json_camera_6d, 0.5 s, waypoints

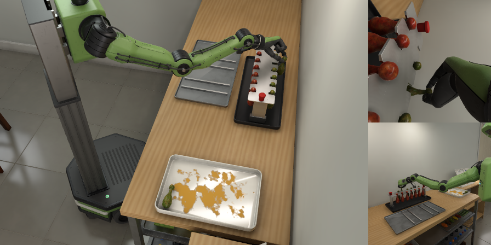R 438 -285 1641, 70 69 20, 56 -70 45, 4, tips 16 34 124, 16 60 126, 7 45 63, -10 43 56. Base. Camera 1200, -1 -67 -74
{"arm": {"position": [0.438, -0.285, 1.641], "rotation": [-0.451, 0.200, 0.870, 0.558, -0.698, 0.449], "gripper": 0.004, "thumb": [0.016, 0.034, 0.124], "index": [0.016, 0.060, 0.126], "middle": [0.007, 0.045, 0.063], "ring": [-0.010, 0.043, 0.056]}, "base": [0.000, 0.000, 0.000]}

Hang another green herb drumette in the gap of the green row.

{"arm": {"position": [0.408, -0.279, 1.661], "rotation": [-0.460, 0.206, 0.864, 0.540, -0.707, 0.457], "gripper": 0.000, "thumb": [0.019, 0.055, 0.116], "index": [0.019, 0.038, 0.117], "middle": [0.007, 0.045, 0.064], "ring": [-0.010, 0.043, 0.056]}, "base": [0.000, 0.000, 0.000]}
